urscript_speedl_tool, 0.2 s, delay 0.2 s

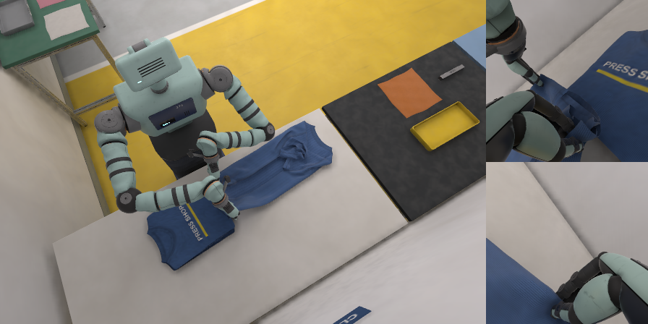R -67 1090 192, 1 100 0, 67 0 -74, 0, tips 11 29 105, 18 41 105, 4 42 107. L -162 1092 342, -16 98 -7, -44 0 90, 2, tips 13 -32 104, 17 -47 105, 3 -46 105. Base. Camera 2051, -2 93 36, 100 3 0

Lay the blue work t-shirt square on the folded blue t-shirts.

speedl(in_tool([-0.107, -0.007, -0.092, 0.00, 0.00, 0.00]), a=5) # right
rq_move(255) # right
set_thumb([0.000, 0.000, 0.000]) # right
set_index([0.000, 0.000, 0.000]) # right
set_middle([0.000, 0.000, 0.000]) # right
speedl(in_tool([0.122, -0.016, -0.066, -0.01, 0.11, 0.00]), a=5) # left
rq_move(255) # left
set_thumb([0.000, 0.000, 0.000]) # left
set_index([0.000, 0.000, 0.000]) # left
set_middle([0.000, 0.000, 0.000]) # left
set_base([0.000, 0.000, 0.00])
